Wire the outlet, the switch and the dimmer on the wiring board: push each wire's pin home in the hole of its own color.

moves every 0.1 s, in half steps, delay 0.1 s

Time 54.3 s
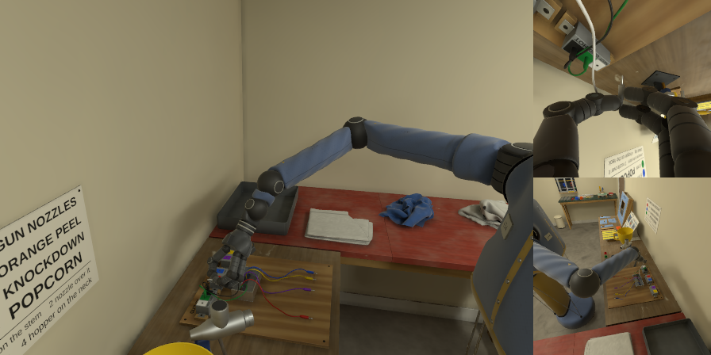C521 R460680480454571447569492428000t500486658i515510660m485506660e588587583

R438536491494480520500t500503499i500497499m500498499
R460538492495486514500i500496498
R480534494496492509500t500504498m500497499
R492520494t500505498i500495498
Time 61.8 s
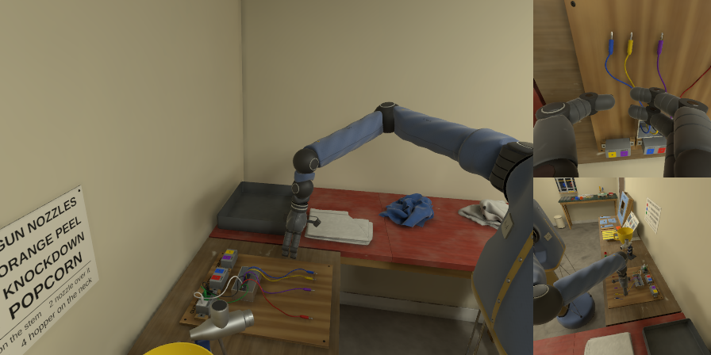C521 R526692542489599496470493405020t500478659i515521660m485521660e623575601

R550540498505520486500
R537528489502512489500
R517512490502506494500
hold
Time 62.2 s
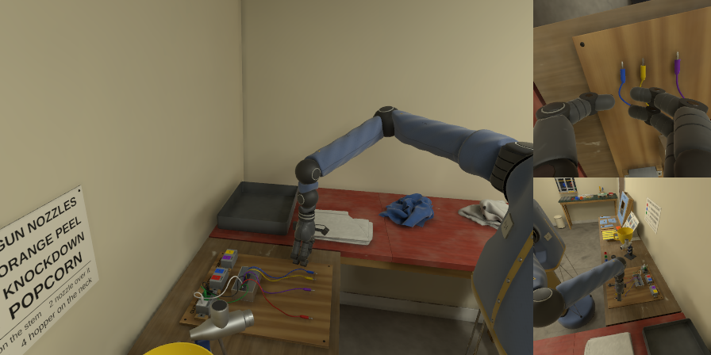C521 R538702544499600499456499410020t500478659i515521660m485521660e622579601

hold
R502496497
hold
hold
hold
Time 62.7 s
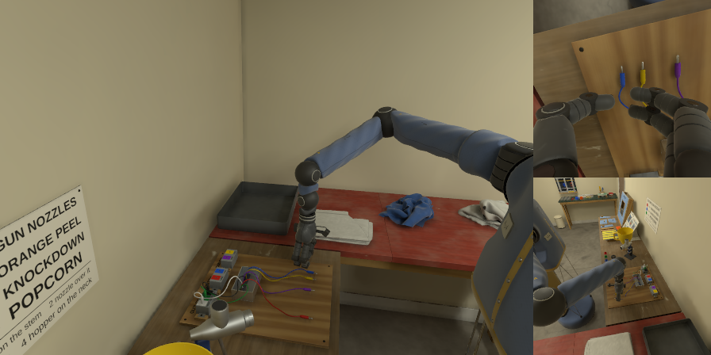C521 R538702544500600500455500411020t500478659i515521660m485521660e621580601

R505508496497500505500
R509518494495498511500
R515528493494498513500e546518517
R516532491492500512500e541518514
R510530492
